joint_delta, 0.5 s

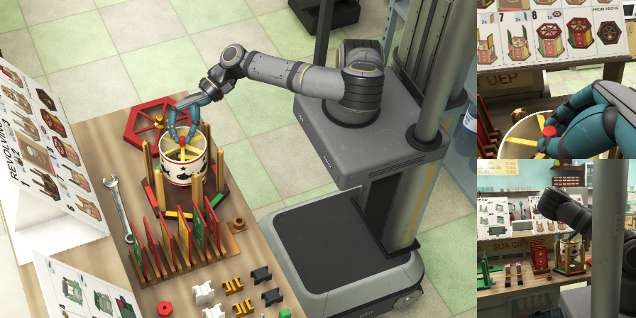R joints -67 59 -92 131 126 69 -39, 518 24 197, 36 65 -67, 88 -48 2, 10, tips 12 28 105, 17 50 105, 3 50 106. Torso joints 537. Base. Camera 826 1087 1507, -24 -57 -78, -93 37 1

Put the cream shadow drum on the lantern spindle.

R493514514509524487477490t500507498i500497499m501496498 B500500500
